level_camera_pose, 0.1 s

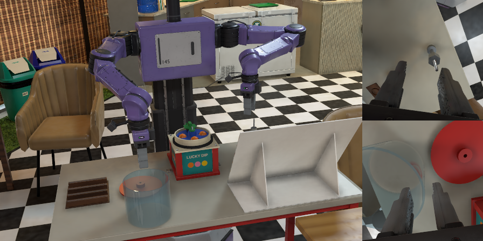R -158 612 1225, 0 100 0, -19 0 98, 30. L 254 596 1630, 0 100 1, 44 -1 90, 46. Base. Camera 770, -2 36 93, 100 5 0
R460653556500600500481500598030 L563649658500600501544499590046 B500500500

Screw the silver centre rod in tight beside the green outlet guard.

L569654662500600500534500594046
